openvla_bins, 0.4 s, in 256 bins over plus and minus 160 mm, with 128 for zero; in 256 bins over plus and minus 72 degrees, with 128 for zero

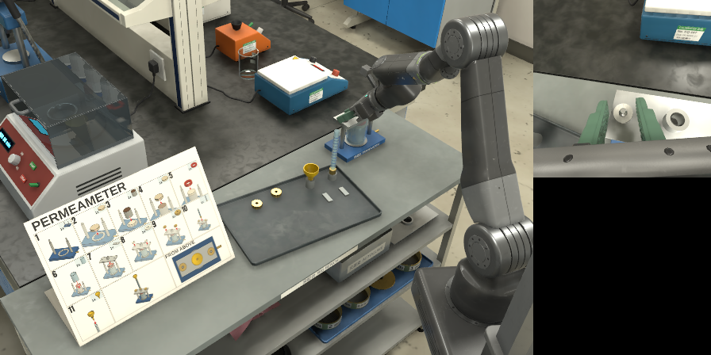R 230 -181 1756, -58 25 77, 59 -52 62, 33. Base. Camera 1140, 1 -76 -65

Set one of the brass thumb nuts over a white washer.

126 117 109 130 122 118 76 128 128 128
